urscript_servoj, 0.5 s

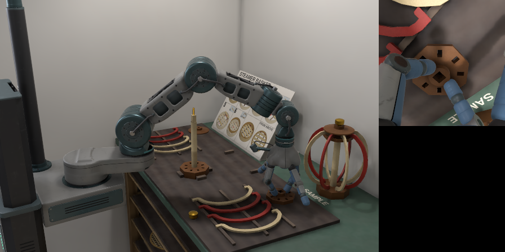R joints 21 11 44 79 0 57 -28, 611 -309 42, 0 0 -100, 100 -8 0, 24, tips 0 -26 158, 124 0 138, 0 18 158, -124 0 138. Torso joints 571. Base. Camera -287 -1317 753, 45 82 -35, 87 -49 -2
servoj([0.3685, 0.1910, 0.7611, 1.3795, 0.0030, 1.0006, -0.4800])
rq_move(216)
set_thumb([0.000, -0.026, 0.158])
set_index([0.124, 0.000, 0.138])
set_middle([0.000, 0.018, 0.158])
set_ring([-0.124, 0.000, 0.138])
set_torso([0.571])
set_base([0.000, 0.000, 0.0000])

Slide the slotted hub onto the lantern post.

servoj([0.3687, 0.1884, 0.7225, 1.3670, 0.0040, 1.0519, -0.4786])
rq_move(244)
set_thumb([0.000, -0.015, 0.153])
set_index([0.111, 0.000, 0.148])
set_middle([0.000, 0.004, 0.150])
set_ring([-0.111, 0.000, 0.148])
set_base([0.000, 0.000, -0.0003])
